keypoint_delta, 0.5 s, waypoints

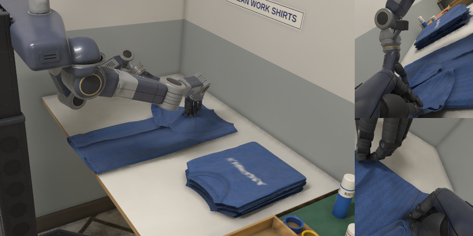R 107 870 1649, 0 100 3, -8 -3 100, 0, tips 14 52 121, 23 55 127, 4 43 123, -13 47 122, -28 49 109. L -36 827 1673, 30 94 -17, -82 34 47, 0, tips 13 -46 125, 22 -51 126, 2 -48 126, -12 -46 122, -28 -49 110. Base. Camera 1692, 3 47 88, 100 -7 0

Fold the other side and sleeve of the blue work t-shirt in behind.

R500500500502501473498499527t501469504i498515498m500520501r500518500l500518500 L500500500496502502504498498t507459477i497525488m504511494l500500500 B500500500
